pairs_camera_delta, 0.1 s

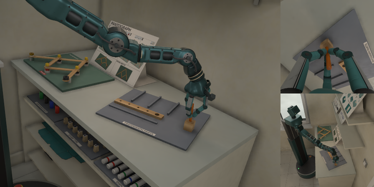R 210 81 1114, -12 89 43, -99 -15 5, 6, tips 0 -10 152, 10 6 152, -11 6 152. Base. Camera 1393, 12 -90 -43

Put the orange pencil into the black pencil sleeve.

position x=+2 y=-17 z=-8 grip=-6 thumb thumb_x=+0 thumb_y=+6 thumb_z=-3 index index_x=-8 index_y=-5 index_z=-4 middle middle_x=+7 middle_y=-4 middle_z=-3 | base forward=+0 left=+0 turn_left=+0.0
